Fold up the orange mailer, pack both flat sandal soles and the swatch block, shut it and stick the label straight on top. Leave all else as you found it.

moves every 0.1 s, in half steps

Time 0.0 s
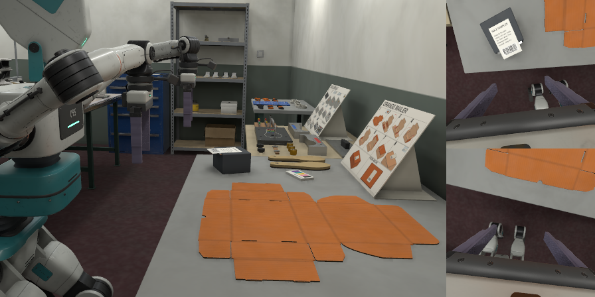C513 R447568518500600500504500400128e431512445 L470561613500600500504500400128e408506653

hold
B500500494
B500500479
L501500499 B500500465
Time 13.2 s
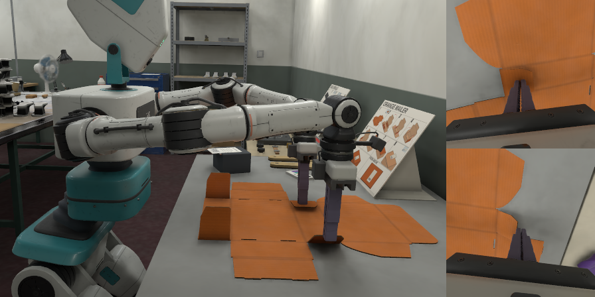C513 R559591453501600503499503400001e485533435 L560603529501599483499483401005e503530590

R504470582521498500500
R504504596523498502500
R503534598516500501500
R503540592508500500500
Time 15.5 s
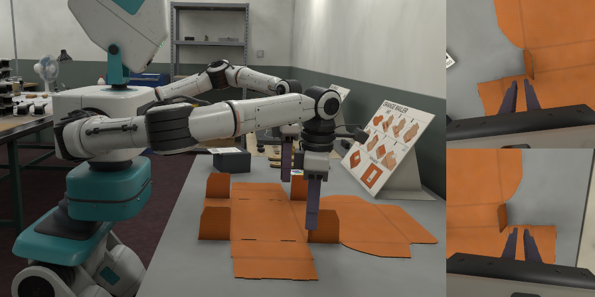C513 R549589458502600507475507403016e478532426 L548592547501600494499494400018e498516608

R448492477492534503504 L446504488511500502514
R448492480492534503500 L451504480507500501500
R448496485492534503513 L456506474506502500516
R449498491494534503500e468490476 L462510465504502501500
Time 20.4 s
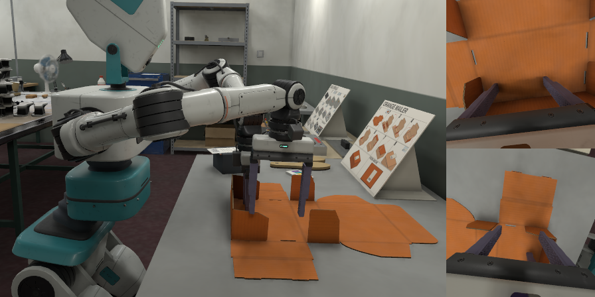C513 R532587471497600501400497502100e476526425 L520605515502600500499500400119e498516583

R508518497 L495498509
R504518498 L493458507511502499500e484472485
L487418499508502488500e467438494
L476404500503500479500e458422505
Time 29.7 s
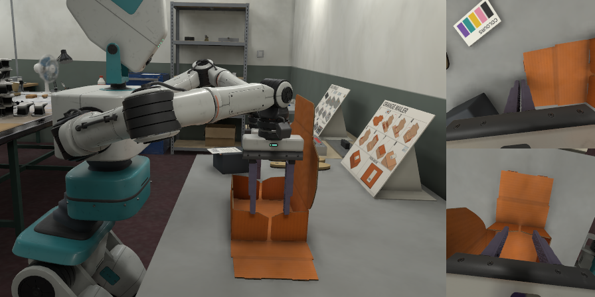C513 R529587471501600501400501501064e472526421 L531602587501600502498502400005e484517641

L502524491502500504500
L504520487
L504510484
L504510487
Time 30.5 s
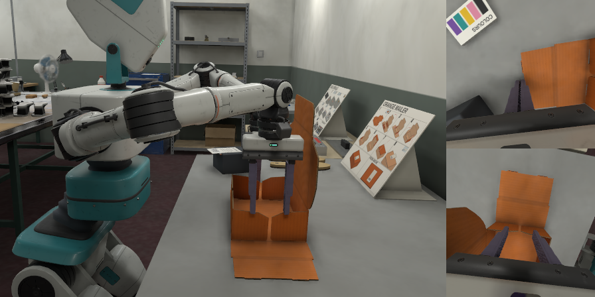C513 R529587471501600500400501501064e472526422 L531604586499600496499496400002e484520643

L503438464462500500500
L503434440458500502500
L504446425460502502500e488504513
L503474440475502501500e496502504
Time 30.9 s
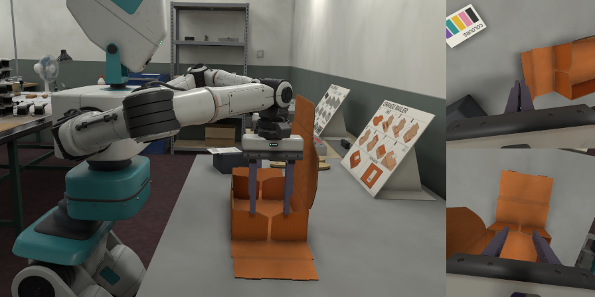C513 R529587471501600500400501501064e472526422 L531590577499595469499469405004e479521649

hold
L504510490497500500500
hold
hold
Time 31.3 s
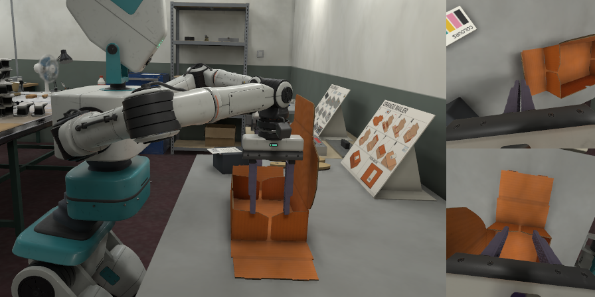C513 R529587471501600501400501501064e472526422 L531588574499594465498465406004e478521649

L502506450499500501500
L501502422496500502500
L502518480
L504536555
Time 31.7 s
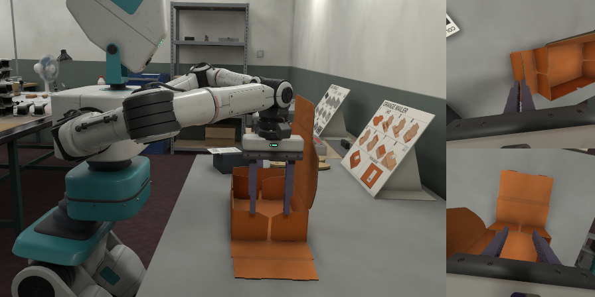C513 R529587471501600501400501501064e472526422 L531588566500593463498463407005e481521647

L504574561506500503500e484522526
L503604524514500502500
L504570484517500499500
L504534463520500499500
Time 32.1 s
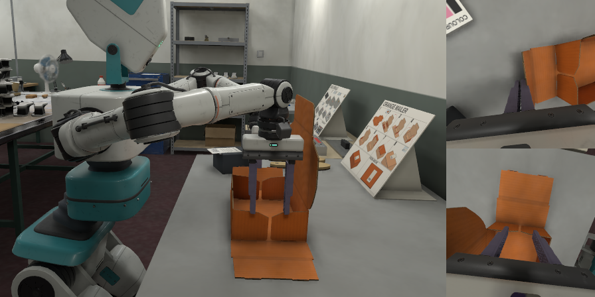C513 R529587471501600501400501501064e472526422 L531601573500595469499469405003e481524648

L502528448523500502500
L502520448520500502500
L503488464497500500500
L503470464470500500500
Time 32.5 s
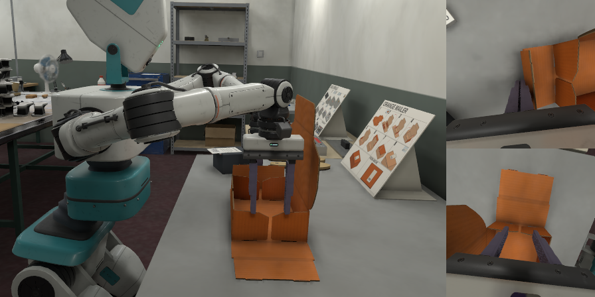C513 R529587471501600500400501501065e472526422 L530604565499598479499479402003e488521638

L504458463460500502500
L502450459460502502515
L502448450470502500500e487508520
L500452449482500499532e498488496
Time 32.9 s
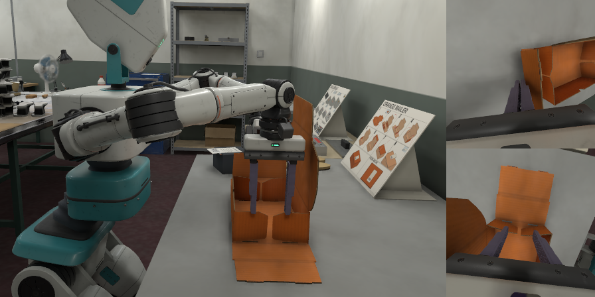C513 R529587471500600500400500501066e473526422 L531593559499589455499455411003e484525645

L501460455e506484484
L501468460
L502474453
L502480442499502499496
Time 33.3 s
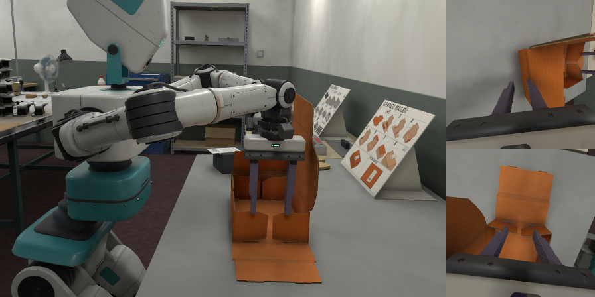C513 R529587471500600501400500501066e473526422 L530586549499588452499452412034e486521640

L502490442500502500500
L502500450501500501500
L501502460
hold
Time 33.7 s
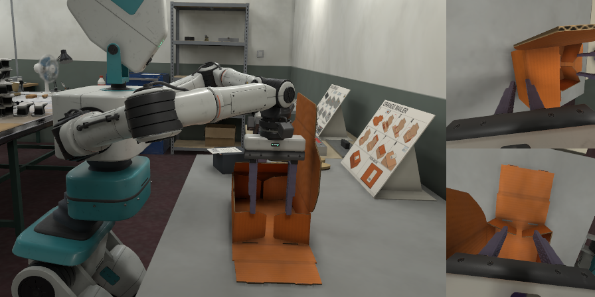C513 R529587471500600500400500501069e473526422 L531584542499589455500455411026e490519634

L499502477
hold
hold
hold
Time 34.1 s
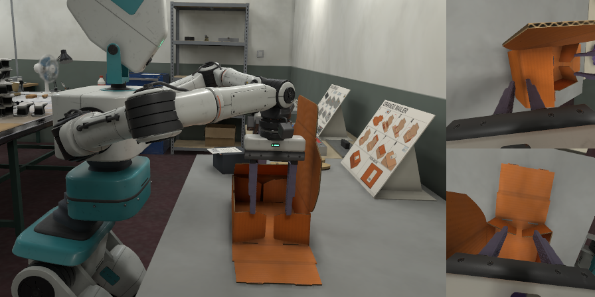C513 R529587471500600500400500501069e473526422 L530584540499589454499454411029e490519633

hold
hold
L505526477516502501500e516482453
L508546461533502500500
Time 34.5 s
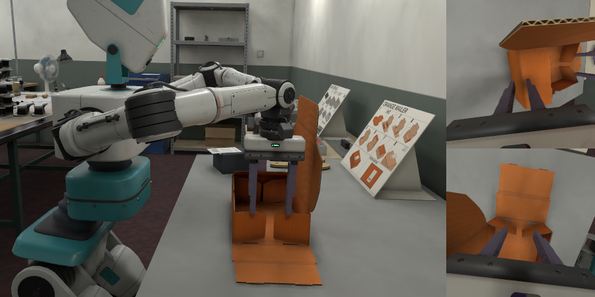C513 R529587471500600500400500501069e473526422 L530585538499590457499457410029e491517629

L508564467538500500500
L505570491540500501497
L503572500540500501500
L504558501538500500483
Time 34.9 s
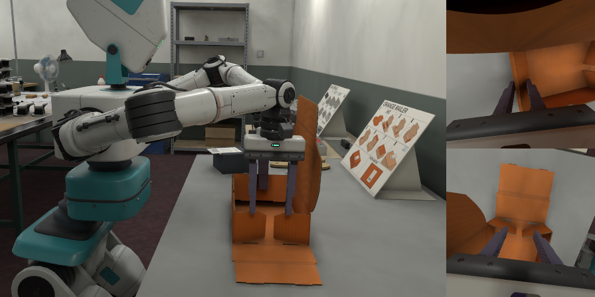C513 R529587471500600500400500501069e473526422 L531595534500599485499485401031e497513608

L503534506535500500500
L503516511531500501490
L503506508523502502490
L505502510517502502490e496492469
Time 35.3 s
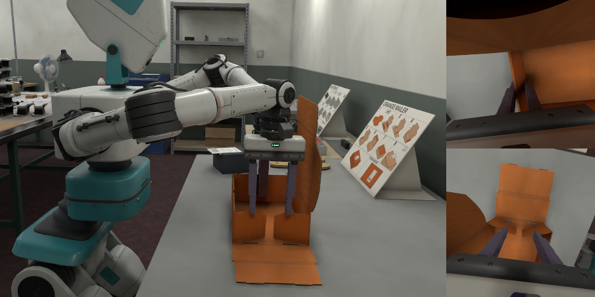C513 R529587471500600500400500501069e473526422 L531599536500600507499507400021e497513595

L503500508513500501490
L503498508509500502490
L503498506504500501490
L503502506507500501490
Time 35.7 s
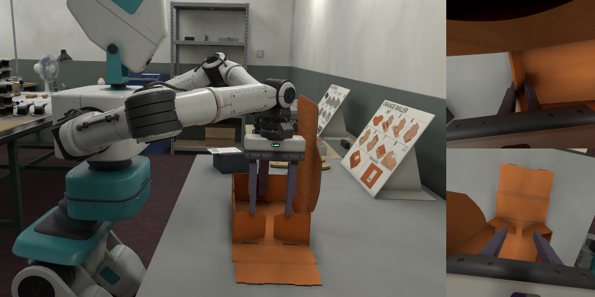C513 R529587471499600500400499501069e473526422 L531598536500600509499509400019e497512594

L503502506508500500490
L504502504507500501491
L504504504507500501491
L504504504508500500492
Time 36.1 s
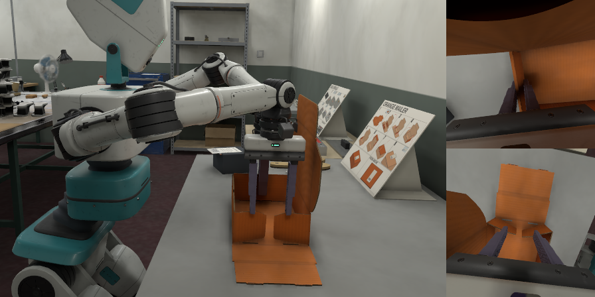C513 R529587471500600500400500501069e473526422 L531598537500600508499508400016e497512594

L503502503510500501492
hold
hold
hold
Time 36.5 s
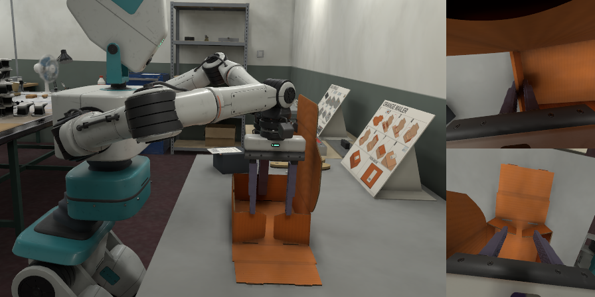C513 R529587471500600500400499501069e473526422 L531598537500600510499510400014e497511594

hold
hold
L503518500
L503530500
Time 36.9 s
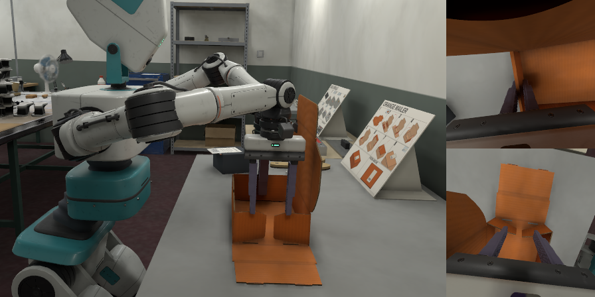C513 R529587471500600500400500501069e473526422 L531598537500600510499510400014e497512594

L504530498
L504536498
L504542498
L501544499
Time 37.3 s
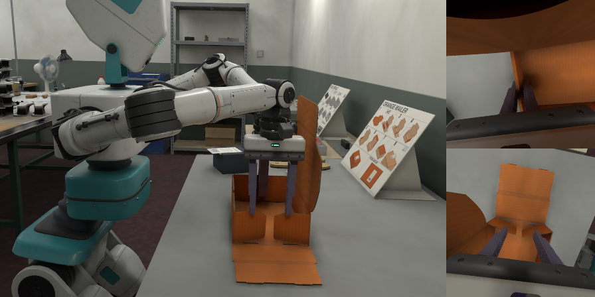C513 R529587471500600500400500501069e473526422 L531599538501600509499509400014e497512594

L501542499
hold
L500534497
hold
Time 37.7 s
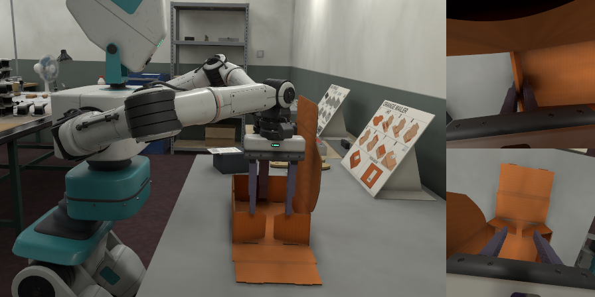C513 R529587471500600500400500501069e473526422 L531601538501600509499509400013e498513594

hold
R500510500
R499480504501500501492
R497466524514500499500 L500528497
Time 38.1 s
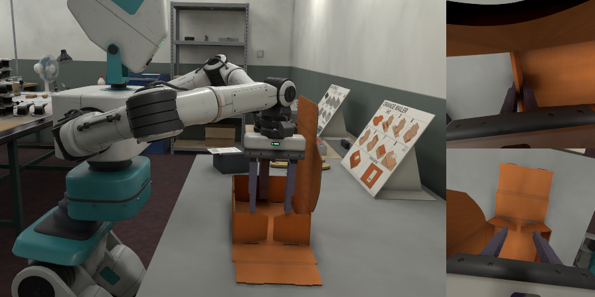C513 R529585471499600500400499501067e473525422 L532601537500600509499509400014e498513595

R496468543525500499486 L497524500
R494486554533500500500
R494498560535500500489
R493500561535500500500
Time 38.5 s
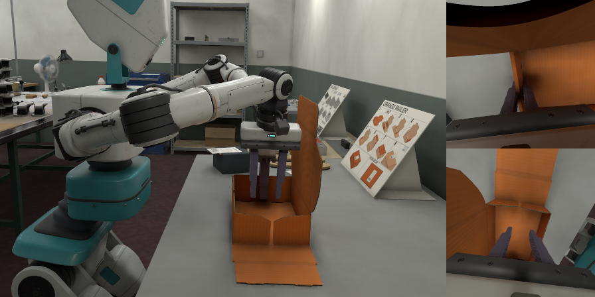C513 R527580483500597523400499501046e471528420 L532601537500600509499509400013e498513594

R492500563535500500492
R493500561537500498500
R493498561537500498493e484520482
R491498560535500500500e487522485
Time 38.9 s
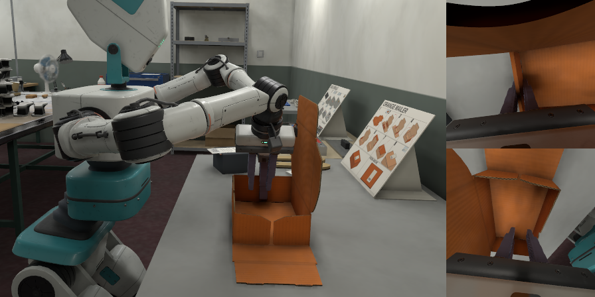C513 R524580497500588548400500501031e468533416 L532601537500600509499509400013e498513594

R491496560535500500492
R493496558535500500500
R493496558537500498493
R491496560537500498500
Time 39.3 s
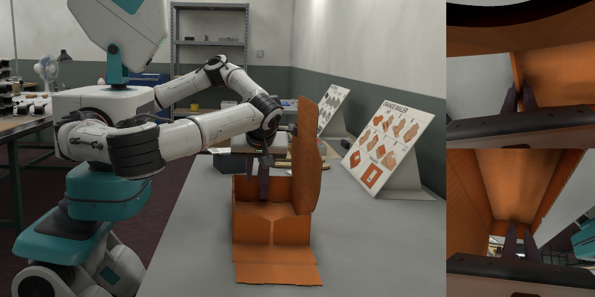C513 R522578510501571570400500501016e466540413 L532601537500600509499509400013e498513594

R493496558535500500493
R491494557535500500500
R491496557535500500500
R496502561533502500500
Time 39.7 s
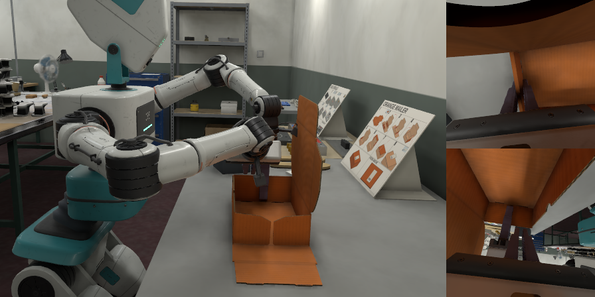C513 R520577524501550586400500501009e466549413 L532601537500600509499509400013e498513594

R496510567530500500500e515540513
R499518561523500499500e519534518
R501522550514500499503
R503516527507500501503
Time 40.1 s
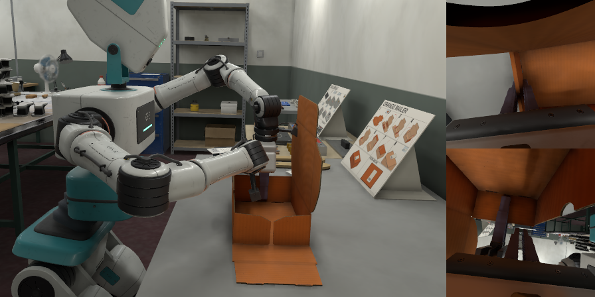C513 R519580537501535594400500501009e470556416 L532601537500600509499509400013e498513594

R503506506501500501503
R501502499500500500503
R501502499500500500495
hold
hold
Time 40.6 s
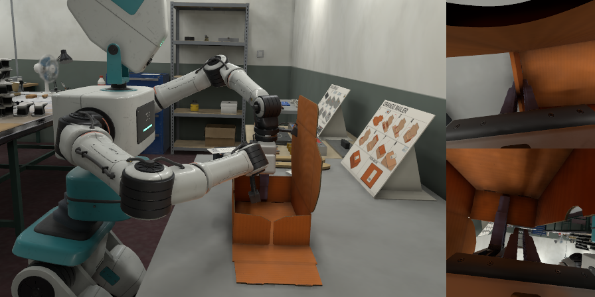C513 R519580538501534594400500501012e470557417 L532601537500600509499509400013e498513594

hold
hold
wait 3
R503500500
hold
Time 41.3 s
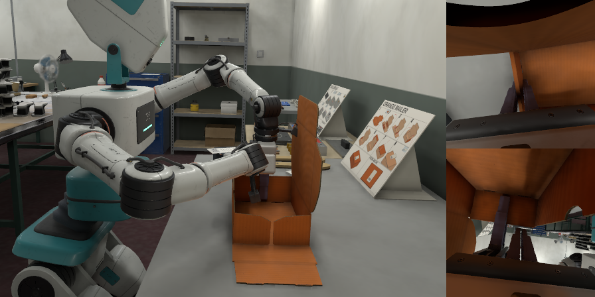C513 R519580538501534594400500501004e470557417 L532601537500600509499509400013e498513594

R501500499
hold
hold
hold
R504510498
